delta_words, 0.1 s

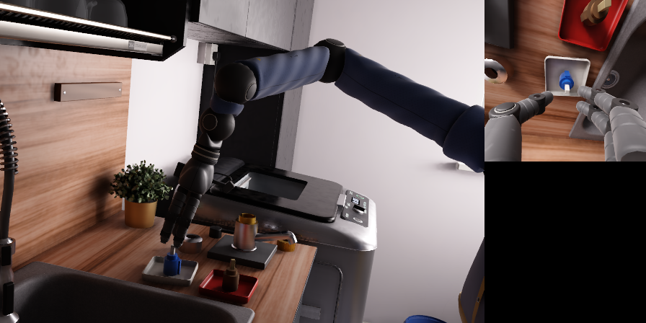R -107 391 1093, -26 97 -4, -6 -5 -100, 43, tips 0 -33 176, 15 32 178, -15 32 178. Camera 490, 2 19 98, 99 -11 0

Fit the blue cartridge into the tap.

R left 2 down 12 near 1 tipright 7 close 1t500500500i500500500m500500500
